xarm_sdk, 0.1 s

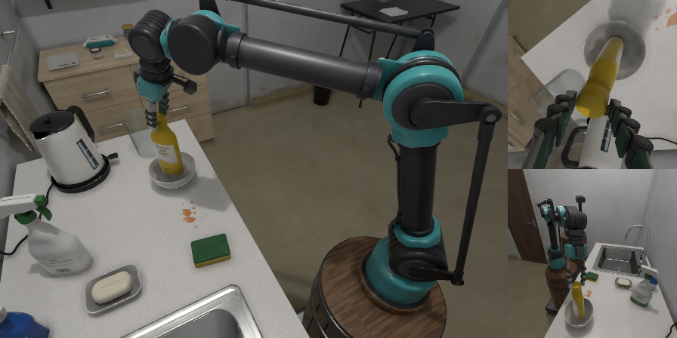R 750 445 259, 38 10 -92, -69 69 -21, 43. Camera 46 501 697, 64 -31 -70, -45 -89 -1
arm.set_servo_cartesian([750.4, 445.2, 259.4, -167.1, 19.7, -130.6])
arm.set_gripper_position(318)

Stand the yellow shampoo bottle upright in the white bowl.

arm.set_servo_cartesian([750.9, 445.6, 238.6, -167.1, 19.6, -130.6])
arm.set_gripper_position(228)
